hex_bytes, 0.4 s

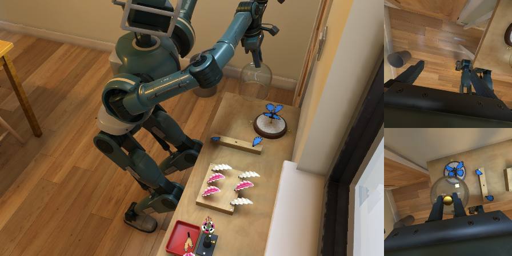R 253 807 1129, 29 95 -9, -32 0 -95, 23. L 286 836 1431, 0 100 0, -34 0 -94, 110. Base. Camera 1084, 0 72 70, 100 0 0

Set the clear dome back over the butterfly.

B43991918800800800FFF800800800800800800000800800800
